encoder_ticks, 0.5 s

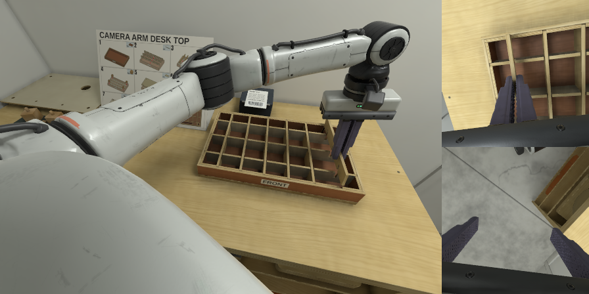R joints 124 82 -106 123 -76 103 -106, 335 -368 161, 0 0 -100, 53 85 0, 128. L joints 85 11 -74 58 84 -93 75, 583 46 93, 1 -16 -99, -49 86 -15, 5. Torso joints 354. Base. Head 41 46. Camera 130 53 464, 52 46 -72, 66 -75 0
3464,2986,843,3446,1181,3217,837,128,3019,2176,1205,2710,3002,988,2903,5,354,0,0,2048,2518,2571

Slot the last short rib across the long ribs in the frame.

3464,2985,843,3445,1181,3217,837,128,3027,2137,1192,2647,2992,976,2882,0,354,0,0,2048,2518,2571
